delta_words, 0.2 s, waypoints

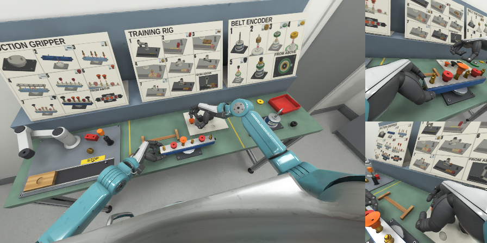R 47 526 372, -58 77 -27, -45 -2 89, 19, tips 16 23 106, 17 71 108, 6 44 74. L -86 570 248, 76 62 20, 25 0 -97, 17, tips 15 -25 124, 14 -69 125, 6 -45 63. Base. Head -14 54. Camera 615, 0 81 58, 100 0 0

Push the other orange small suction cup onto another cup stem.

R right 13 down 22 away 44 tipaway 1 ccw 5 tipright 4 close 1t500499500i500500500m500500500 L right 0 tipaway 0 close 15t504464486i507536484m500500500 B500500500
